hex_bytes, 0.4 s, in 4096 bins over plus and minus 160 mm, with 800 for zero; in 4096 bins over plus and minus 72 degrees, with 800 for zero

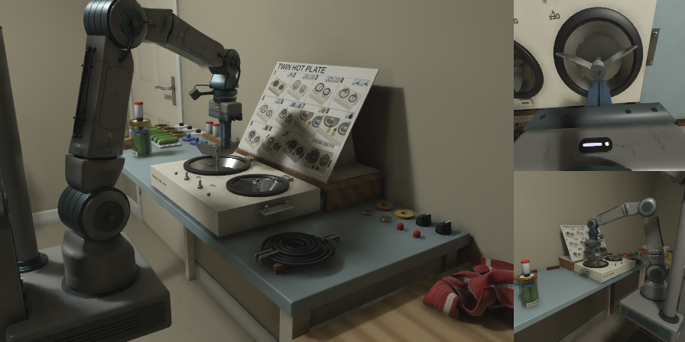R -88 286 1195, 0 100 -1, -54 0 84, 1. Base. Camera 412, 0 29 96, 100 0 0

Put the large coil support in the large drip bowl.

7FE80483780C810800FF5800800800
